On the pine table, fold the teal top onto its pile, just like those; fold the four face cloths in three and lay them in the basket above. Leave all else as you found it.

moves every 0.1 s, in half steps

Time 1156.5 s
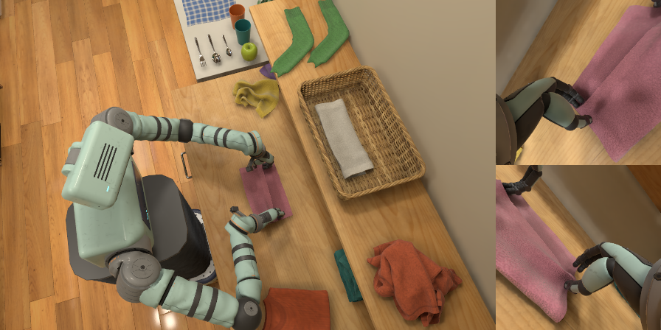C568 R512825328523597511588475539028t513519605i518560605m504560605e487761245 L501825380466594495407466487026t512480604i518441605m503441605e428797407

L502496501
L500496500
hold
hold
hold
R499494502 L500494500t500501500i500499500
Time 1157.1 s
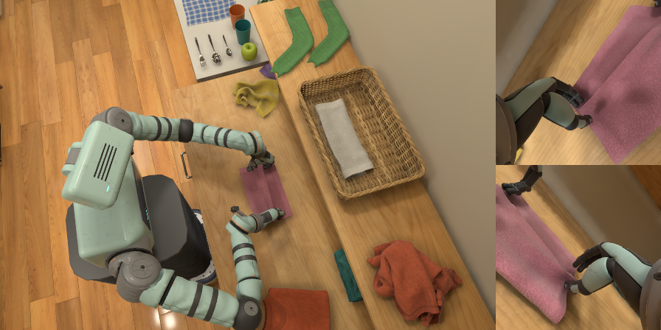C568 R512825329522597510589475539028t513519605i518560605m504560605e487761245 L501825380466594495407466487026t512480604i518441605m503441605e429797407

R501482503498500504500t500495500i500505500m500505500e508478506 L504482502501500494500t500506500i500493500m500494500
R502468501497500507500 L508468502502502486500
R502460501494500508500m500504500 L505462503502502481500t500505500
R499460502496500509500 L498460499502502481500i500499500
R490462502497498507500 L485460495503504479500
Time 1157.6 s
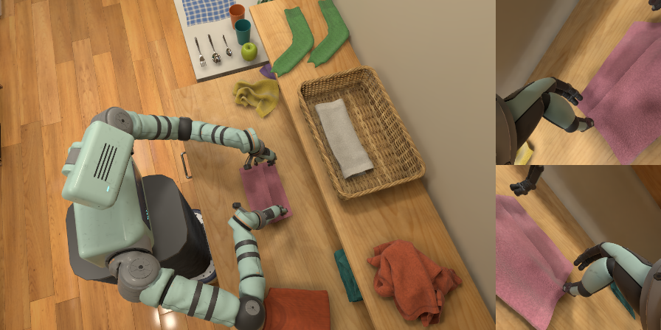C568 R513818329516598507590482540038t512514605i518565605m503565605e489753246 L503818380478598497403478487038t512486604i518435605m503435605e428797409

R483464503497498505500 L474462490504504478500
R473468501498496504500 L458468485502504477500
R465474499499494502500 L448474483502504477500
R463486499 L448486483503504479500
R466498498499496502500e501500503 L454500485502502481500
